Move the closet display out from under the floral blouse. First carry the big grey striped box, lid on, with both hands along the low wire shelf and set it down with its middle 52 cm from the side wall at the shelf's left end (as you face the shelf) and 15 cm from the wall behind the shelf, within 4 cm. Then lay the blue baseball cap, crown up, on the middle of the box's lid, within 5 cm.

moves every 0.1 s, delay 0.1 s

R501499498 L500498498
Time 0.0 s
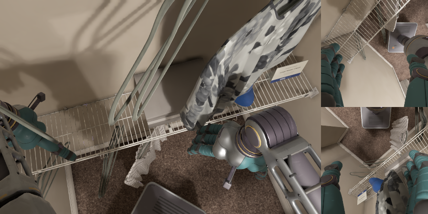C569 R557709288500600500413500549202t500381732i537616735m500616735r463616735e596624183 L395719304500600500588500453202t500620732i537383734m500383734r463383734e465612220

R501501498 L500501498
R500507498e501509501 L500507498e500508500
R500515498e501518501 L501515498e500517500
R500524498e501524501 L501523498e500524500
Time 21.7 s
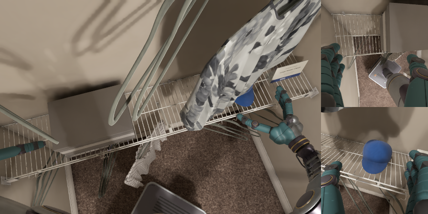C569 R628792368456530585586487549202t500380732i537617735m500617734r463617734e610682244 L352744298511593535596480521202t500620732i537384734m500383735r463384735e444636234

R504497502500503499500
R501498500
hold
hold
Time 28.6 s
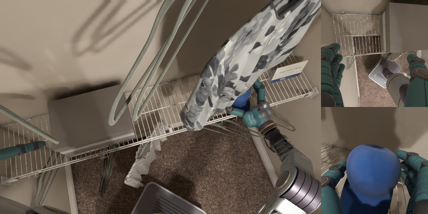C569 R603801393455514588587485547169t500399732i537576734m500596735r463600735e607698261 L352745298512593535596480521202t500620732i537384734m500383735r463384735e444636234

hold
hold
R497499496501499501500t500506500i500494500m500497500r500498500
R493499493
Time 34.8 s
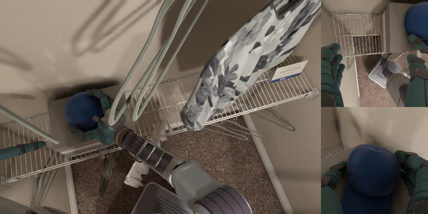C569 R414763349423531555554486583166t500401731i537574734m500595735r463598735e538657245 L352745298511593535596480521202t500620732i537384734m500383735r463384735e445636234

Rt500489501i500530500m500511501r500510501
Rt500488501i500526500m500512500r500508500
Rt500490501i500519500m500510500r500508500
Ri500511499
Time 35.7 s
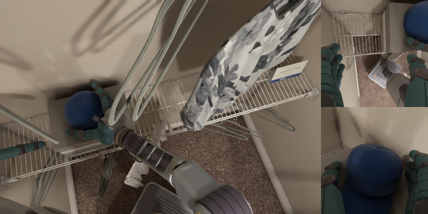C569 R414763349423531555554486583202t500381732i537617735m500617735r463617735e538657245 L352745298511593535596480521202t500620732i537384734m500383735r463384735e445636234

R501497498
hold
R500497498
R500497498
hold
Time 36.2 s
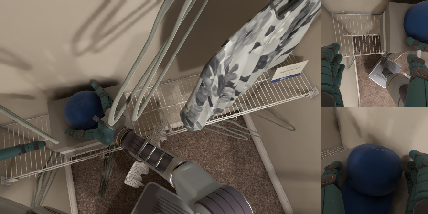C569 R414763349423531555554486583202t500381732i537617735m500617735r463617735e538657245 L352745298511593535596480521202t500620732i537384734m500383735r463384735e445636234

R502495497
R504493494
R508487489
R512481483
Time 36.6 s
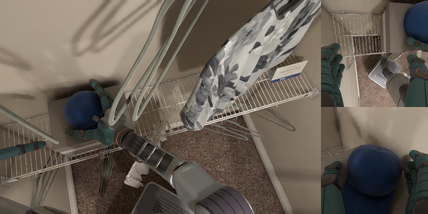C569 R414762348423531555554486583202t500381732i537617735m500617735r463617735e539656244 L352745298512593535596480521202t500620732i537384734m500383735r463384735e445636234

R516474478
R519470473500500500500e522482471 L501498498500500500500
R523466470e527481466
R525464469e530482462
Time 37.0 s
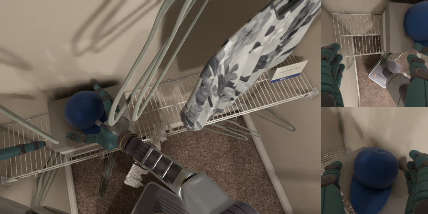C569 R420753340423531556554486583202t500381732i537617735m500617735r463617735e545650234 L352745298512593535596480521202t500620732i537384734m500383735r463384735e445636234

R525463467e531483459
R527463467e533486457
R526464468 L500498498
R524469472
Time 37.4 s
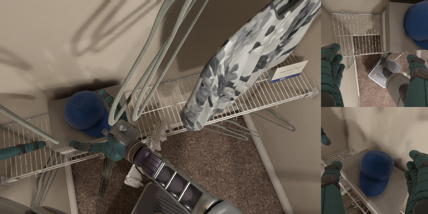C569 R431739328423531556555486582202t500381732i537617735m500617735r463617735e558642216 L352745298512593535596480521202t500620732i537384734m500383735r463384735e445636234

R518475477
R512482485
R507490491
hold
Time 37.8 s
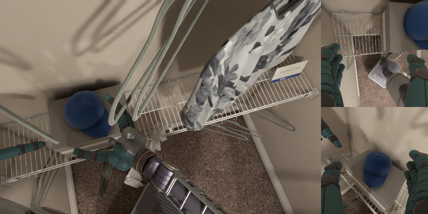C569 R439729319423531556555486582202t500381732i537617735m500617735r463617735e566639201 L352745298512593535596480521202t500620732i537384734m500383735r463384735e445636234

hold
hold
hold
hold
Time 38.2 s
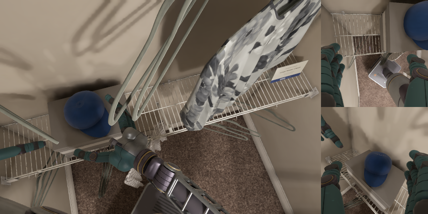C569 R439729319423531556554486583202t500381732i537617735m500617735r463617735e567639200 L352745298512593535596480521202t500620732i537384734m500383735r463384735e445636234

hold
hold
hold
hold
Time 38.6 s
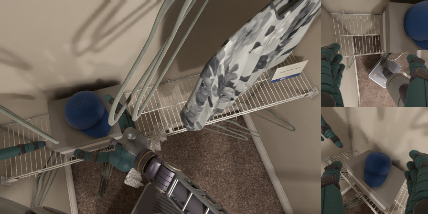C569 R439729319423531555554486583202t500381732i537617735m500617735r463617735e567639200 L352745298512593535596480521202t500620732i537384734m500383735r463384735e445636234

hold
hold
hold
hold
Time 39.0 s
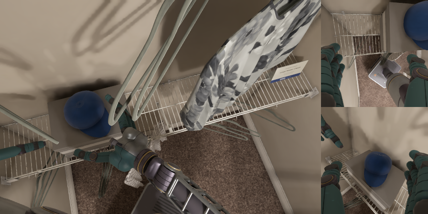C569 R439729319423531555554486583202t500381732i537617735m500617735r463617735e567639200 L352745298512593535596480521202t500620732i537384734m500383735r463384735e445636234

done
